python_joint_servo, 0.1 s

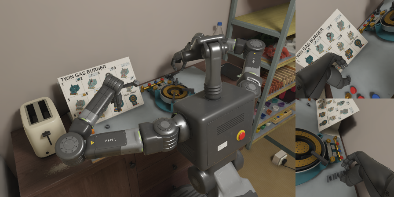R joints 122 57 -105 95 106 -56 -14, 565 -249 159, 8 -6 -100, 67 74 1, 22, tips 15 28 124, 23 65 125, 6 65 125, -10 40 66, -21 39 59. L joints 104 74 -71 132 81 -79 44, 421 251 168, 0 0 -100, -97 26 0, 34, tips 15 -23 124, 23 -71 126, 6 -71 126, -10 -40 66, -22 -39 60. Torso joints 187. Base. Camera -426 557 847, 71 -40 -59, -53 -85 -5
right.servo_j([2.129, 0.997, -1.828, 1.655, 1.844, -0.978, -0.247])
right.gripper.move(0.022)
right.move_thumb(0.015, 0.028, 0.124)
right.move_index(0.023, 0.065, 0.125)
right.move_middle(0.006, 0.065, 0.125)
right.move_ring(-0.010, 0.040, 0.066)
right.move_little(-0.021, 0.039, 0.059)
left.servo_j([1.809, 1.292, -1.247, 2.296, 1.411, -1.385, 0.765])
left.gripper.move(0.034)
left.move_thumb(0.015, -0.023, 0.124)
left.move_index(0.023, -0.071, 0.126)
left.move_middle(0.006, -0.071, 0.126)
left.move_ring(-0.010, -0.040, 0.066)
left.move_little(-0.022, -0.039, 0.060)
torso.move(0.187)
base.move(0.000, 0.000, 0.000)

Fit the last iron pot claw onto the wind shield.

right.servo_j([2.189, 0.889, -1.937, 1.601, 1.610, -0.959, 0.169])
right.move_thumb(0.015, 0.029, 0.124)
right.move_little(-0.022, 0.039, 0.060)
left.servo_j([1.811, 1.293, -1.244, 2.296, 1.415, -1.387, 0.765])
left.move_thumb(0.015, -0.022, 0.124)
left.move_little(-0.021, -0.039, 0.060)
torso.move(0.186)
